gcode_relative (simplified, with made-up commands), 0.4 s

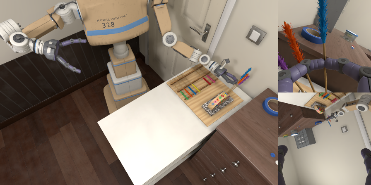R 405 -251 491, 28 88 -37, -85 41 33, 126, tips 0 -74 146, 0 74 147. L 639 546 184, 92 39 -8, 38 -80 46, 0, tips 0 7 130, 0 -6 131. Base. Camera 1042 -173 1062, -52 15 -84, 33 94 -4

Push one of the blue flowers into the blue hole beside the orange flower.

T2 G91 G1 X1.6 Y-2.8 Z-6.9
